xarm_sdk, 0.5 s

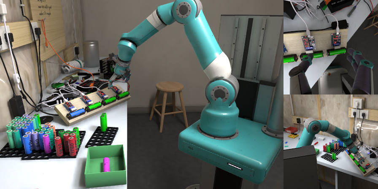R 118 -474 113, -18 -50 -85, -98 4 18, 82, tips 0 -49 123, 10 47 123, -10 47 124. Camera 817 297 427, -70 -63 -34, -66 75 0
arm.set_servo_cartesian([117.5, -474.4, 112.9, 168.2, -29.9, -86.7])
arm.set_gripper_position(656)
arm.move_thumb(0.0, -49.5, 122.6)
arm.move_index(9.7, 46.8, 123.5)
arm.move_middle(-9.7, 46.6, 123.6)

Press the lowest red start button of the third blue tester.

arm.set_servo_cartesian([131.7, -432.8, 139.8, 168.1, -29.7, -86.7])
arm.set_gripper_position(813)
arm.move_thumb(0.0, -58.4, 121.9)
arm.move_index(9.7, 57.2, 122.8)
arm.move_middle(-9.7, 57.4, 122.9)
